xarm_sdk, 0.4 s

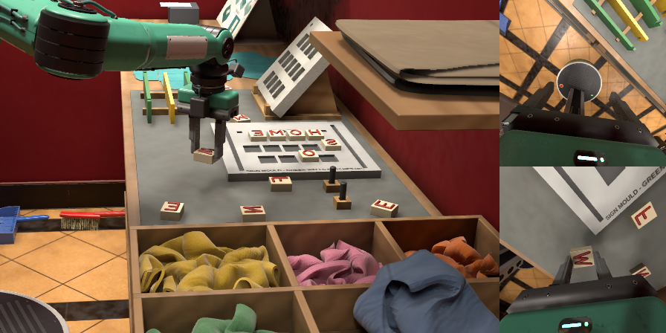R 446 -477 82, 0 0 -100, 58 -82 0, 41. L 359 83 284, 0 0 -100, 17 -99 0, 110. Base. Camera -251 -1805 636, 48 80 -37, 87 -50 4
right.set_servo_cartesian([445.6, -476.5, 81.7, 179.9, 0.3, 35.3])
right.set_gripper_position(315)
left.set_servo_cartesian([359.1, 82.7, 284.4, 180.0, 0.2, 9.6])
left.set_gripper_position(850)
base.move(0.0, 0.0, 0.0)

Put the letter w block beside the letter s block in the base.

right.set_servo_cartesian([515.1, -465.2, 82.8, 179.7, 0.3, 65.8])
right.set_gripper_position(241)
left.set_servo_cartesian([359.0, 82.7, 284.2, 179.9, 0.2, 9.6])
